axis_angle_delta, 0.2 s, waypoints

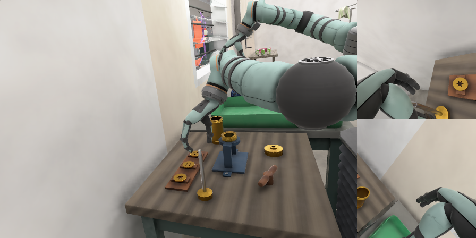R 541 -279 291, 0 0 -100, 100 0 0, 81, tips 13 -10 103, 18 89 104, 3 90 105. L 600 175 144, 0 1 -100, -68 -73 -1, 50, tips 12 -8 105, 18 -71 106, 4 -71 105. Camera 459 694 391, 32 -89 -31, -95 -29 -14

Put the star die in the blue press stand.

right position: 0.0 0.0 0.0
left position: 3.7 -1.2 -2.7; rotation: 0.00 -0.05 1.00 8.5; thumb: 0.0 0.0 0.0; index: 0.0 0.0 0.0; middle: 0.0 0.0 0.0
